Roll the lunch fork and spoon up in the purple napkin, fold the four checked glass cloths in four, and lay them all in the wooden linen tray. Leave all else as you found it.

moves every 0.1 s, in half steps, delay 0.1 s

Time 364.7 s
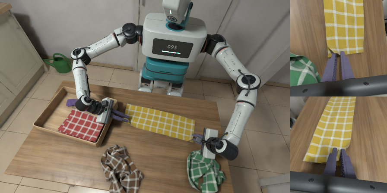C554 R488691350573568506484526405012e419637418 L582693326491585551515450585012e621612355

R493496501 L499494496497500500500
R484490503501500502500 L498486491490500501500
R479484503 L497480487487500503500
R480482501 L498478486487500503500
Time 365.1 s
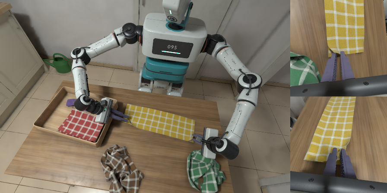C554 R485690350573568507484526405012e418635418 L582691325491588547515454588012e624609356

R480480498 L497478484487500503500
R480480498500500500506 L497478484487500503500
R493476498504504507500 L499480490490500503500
R512472498508510519512 L500482494492498506503
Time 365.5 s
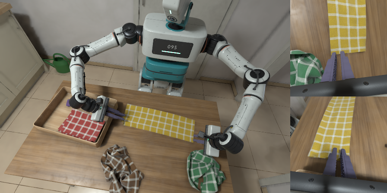C554 R481685350572569506483526405013e418633419 L581686322488592538516464592012e628604358

R526470499512514527500 L505484496494498508500
R528470499514514525505 L506484498494498508504
R527472498514514525500 L506484498495498510500
R527476498514514525505 L505484496495498510500
